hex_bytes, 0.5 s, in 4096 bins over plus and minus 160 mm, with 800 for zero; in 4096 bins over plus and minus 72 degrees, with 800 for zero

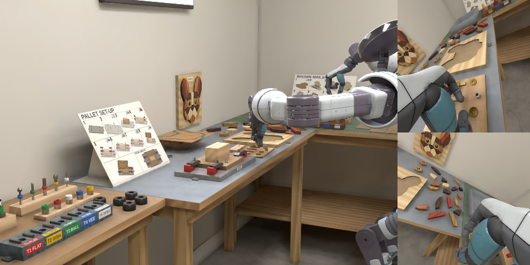R 739 332 2927, 0 100 0, -75 1 66, 14, tips 22 34 153, 23 82 155, 8 55 93. L 273 521 2450, -1 100 3, 6 3 -100, 9, tips 24 -37 133, 26 -79 135, 9 -54 92. Base. Camera 555, 0 18 98, 100 1 0

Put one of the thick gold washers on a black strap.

800800800800800800E1D80080080080080080080080080084B81583B800800800EC8800800800800800800800800800800800800
